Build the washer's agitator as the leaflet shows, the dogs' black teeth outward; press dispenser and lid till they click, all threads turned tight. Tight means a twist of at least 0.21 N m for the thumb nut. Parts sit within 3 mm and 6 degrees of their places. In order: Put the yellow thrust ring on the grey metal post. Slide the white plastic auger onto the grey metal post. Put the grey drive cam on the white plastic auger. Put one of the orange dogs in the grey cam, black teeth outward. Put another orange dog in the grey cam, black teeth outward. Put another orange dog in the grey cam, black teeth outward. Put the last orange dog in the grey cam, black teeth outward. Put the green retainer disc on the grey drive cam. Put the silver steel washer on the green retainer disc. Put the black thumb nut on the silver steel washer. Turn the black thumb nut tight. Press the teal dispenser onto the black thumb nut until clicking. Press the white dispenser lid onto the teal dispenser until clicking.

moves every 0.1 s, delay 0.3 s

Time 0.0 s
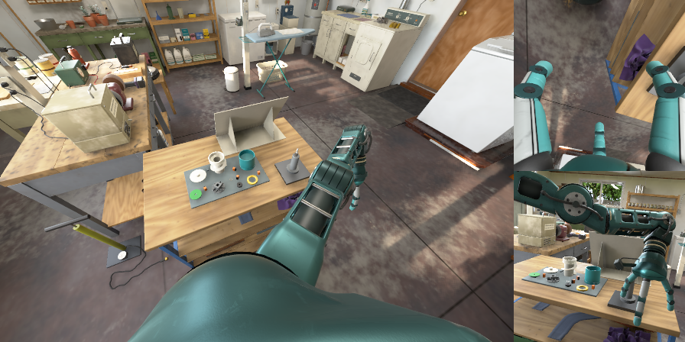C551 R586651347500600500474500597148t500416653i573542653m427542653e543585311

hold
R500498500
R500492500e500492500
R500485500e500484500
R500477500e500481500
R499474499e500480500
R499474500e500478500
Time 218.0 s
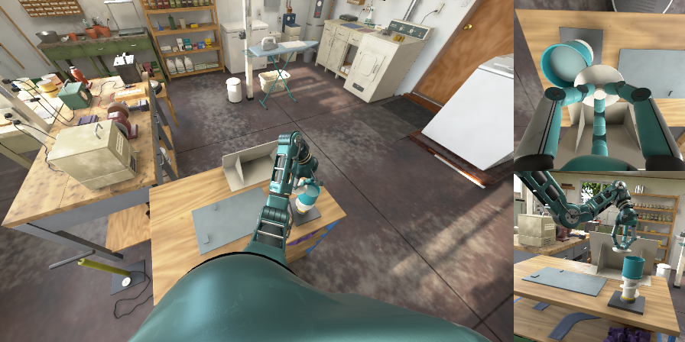C551 R546651356499600500401499513017t500483651i515509652m487508652e510624301

R513500500501504499500
R505500500
hold
R500500500
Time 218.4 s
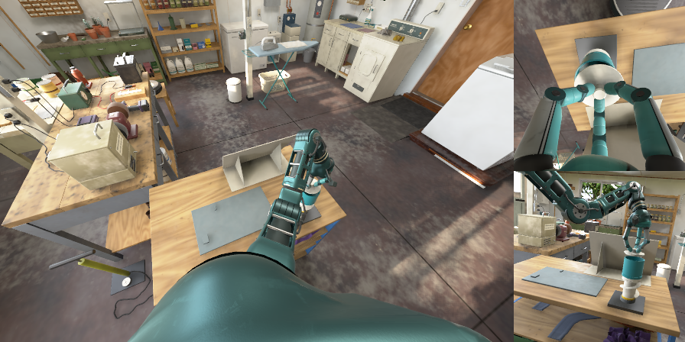C551 R558652356500600500403499526017t500483651i515509652m487508652e518619304

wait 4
R500504499500500501500
R500507499501500502500
R501509499
R501508500
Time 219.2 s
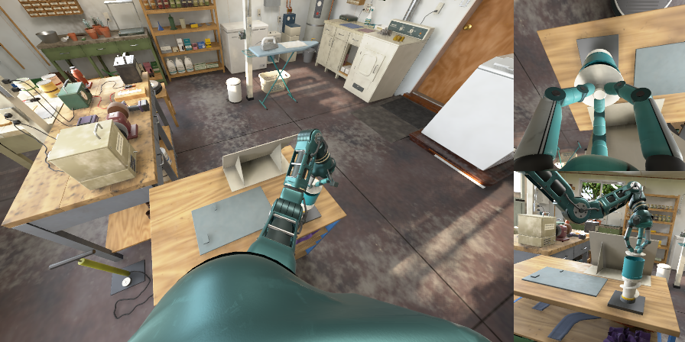C551 R559652356500600500404499526017t500483651i515509652m487508652e519619304

R500506500
R499504500
hold
hold
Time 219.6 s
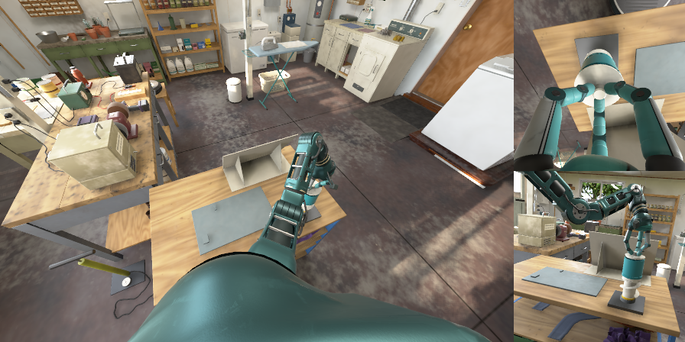C551 R560655356498600501404497526017t500483651i515509652m487508652e520620303

hold
R500500500
R500503500
R500505500
R500507500
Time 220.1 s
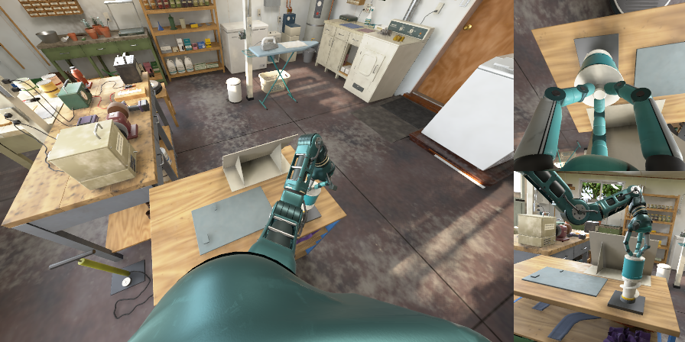C551 R560656356498600501404498526017t500483651i515509652m487508652e520620302

R500508500
R500509500
R500510500
R500511500
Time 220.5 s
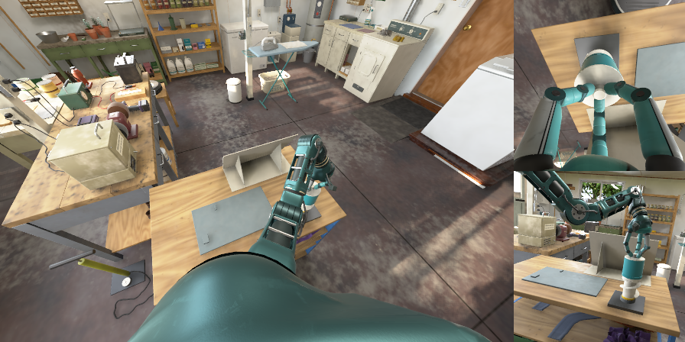C551 R560657356498600502404498526016t500483651i515509652m487507652e520620303

Ri487491493m513492493
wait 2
R500508500t500505498i493496497m507496497
R500506500t500500501i499500500m501500500
R500504500t500499500i501500500m499500500
R500503500t500498500i501501500m499501500
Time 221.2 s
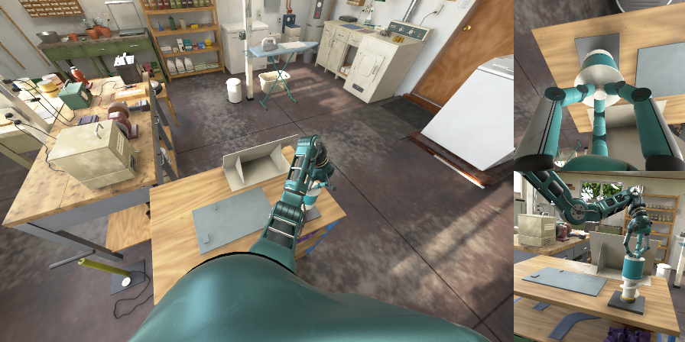C551 R560657357498600502404498526016t500483651i515509651m487507652e520620303

Rt500497500i502501500m498501500
R499502500t500497500i502501500m498501500
Rt500492500i506504500m491505500
Rt500490502i507504501m489506501
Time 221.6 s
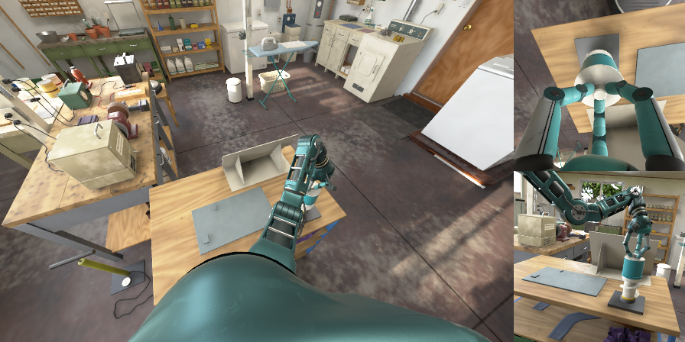C551 R560657356498600502404498526020t500482651i517510652m486508652e519620302

R500498500t500489502i508505501m489506501
R500493500t500491502i507504501m492505501
R501487500i502501501m498501500
R501483500t500503500i498499500m502499500
R500483500t500505500m504498500
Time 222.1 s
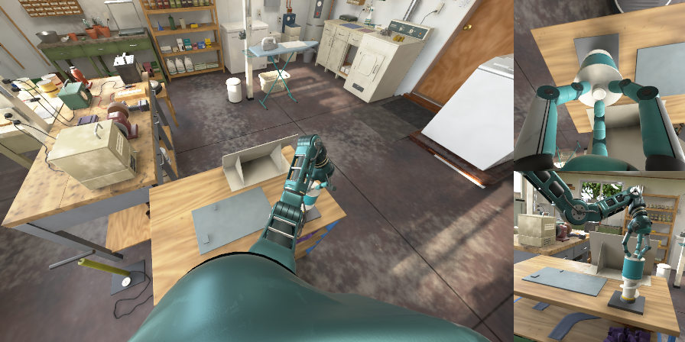C551 R559657356498600501404498526037t500473652i523513652m477513652e519620302

R499486499
R499492500t500502500
R500497500
hold
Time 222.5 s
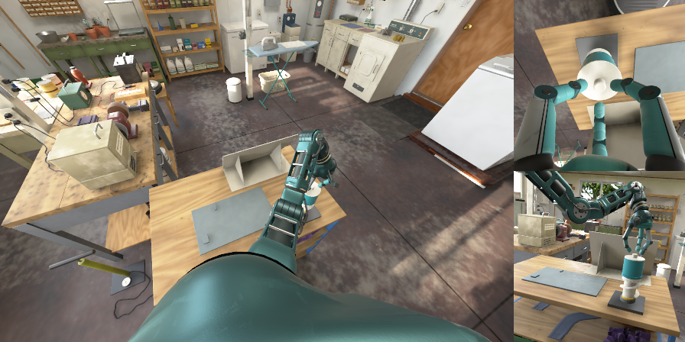C551 R560651356498600502404497526040t500472653i524514652m476514652e520619304

hold
hold
R497497493504500498500t500494500i504503500m495503500
R493495486508500496500t500489500i509505500m490506500
R489493477513500494500t500489500i509505500
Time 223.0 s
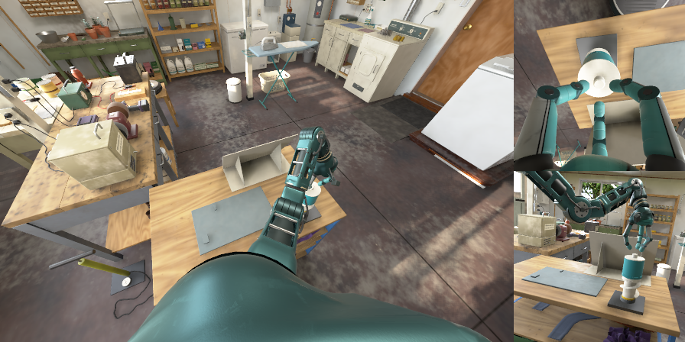C551 R560649356498600501404498526037t500473653i523513652m477513652e520618304

R487490472516500493500
R485489467519500492500i503502500
R484488465520500491500
R485489466519500492500
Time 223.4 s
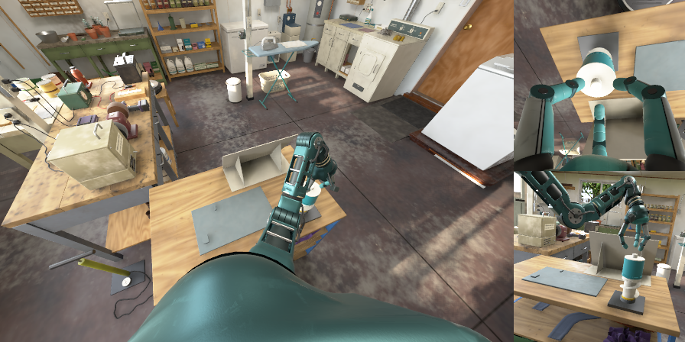C551 R557647351503599512403500526054t500464653i530517652m470518653e517625297

R487490469517500492500
R489492476514500494500
R492494483510500496500
R496496491506500498500
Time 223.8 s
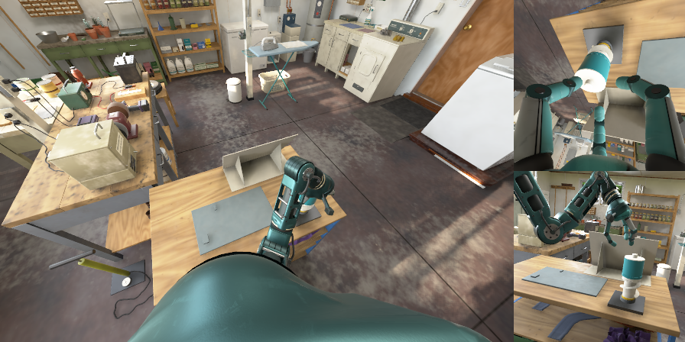C551 R552642339515591538404504527060t500461653i533519652m467519653e509639280

R498499496503500499500
hold
hold
hold
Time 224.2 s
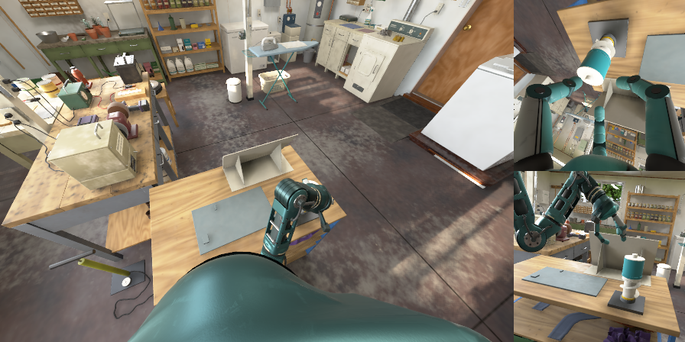C551 R548639331521583552404507528060t500461653i533519652m467519653e505644268

hold
hold
hold
hold
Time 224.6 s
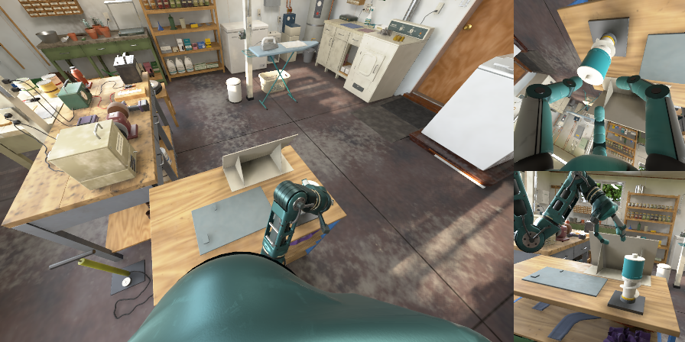C551 R548639331521582553404507528060t500461653i533519652m467519653e504645267

hold
hold
hold
hold
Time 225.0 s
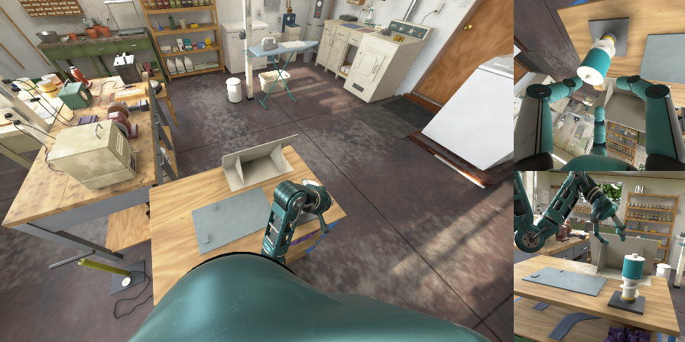C551 R548639331521582553404507528060t500461653i533519652m467519653e504645267

hold
hold
hold
hold
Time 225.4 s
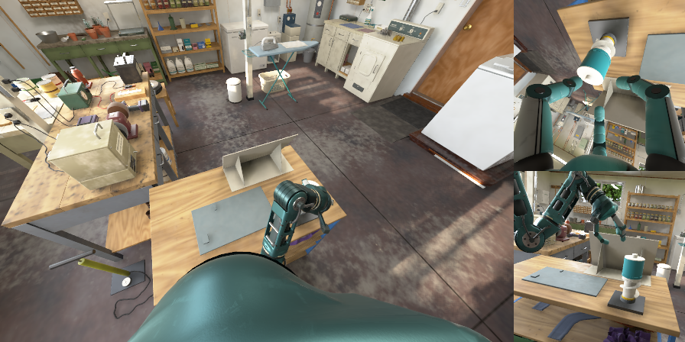C551 R548639331521582553404507528060t500461653i533519652m467519653e504645267

done
